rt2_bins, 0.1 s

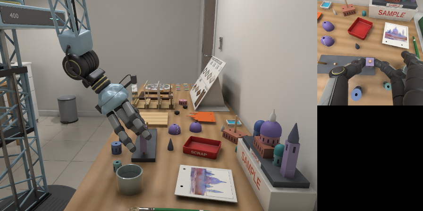R 659 -96 112, 62 15 -77, 26 -97 2, 18, tips 0 -22 176, 30 94 176, 0 18 178, -30 95 177. Base. Camera 912 -757 410, -27 92 -30, 96 28 -1

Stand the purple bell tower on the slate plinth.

0 128 128 125 128 128 128 250 128 128 128 128 128 128 128 128 128 128 128 128 128 128 128
